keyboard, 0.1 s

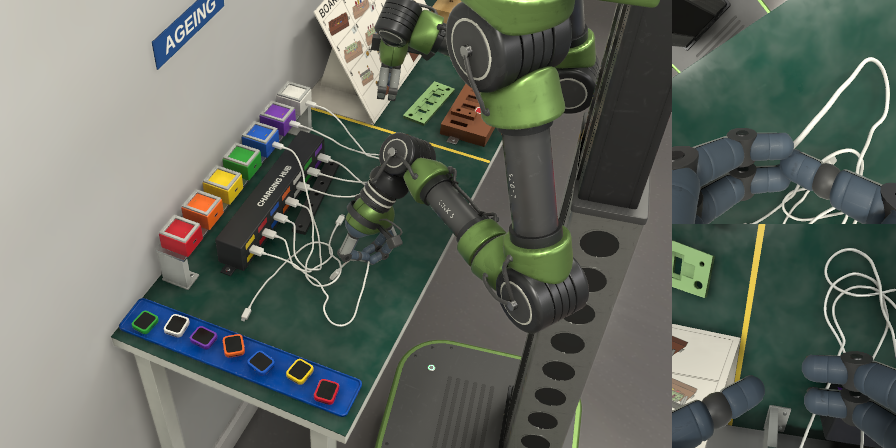R 107 1135 1488, -8 100 1, -12 0 -99, 23, tips 0 -21 129, 12 19 130, -12 19 130. L 57 1197 1059, 0 100 1, -88 0 -48, 0, tips 0 6 130, 12 -3 131, -12 -2 131. Base. Camera 1292, 0 72 69, 100 0 0

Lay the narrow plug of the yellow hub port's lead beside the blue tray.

L> d4 f4 w10
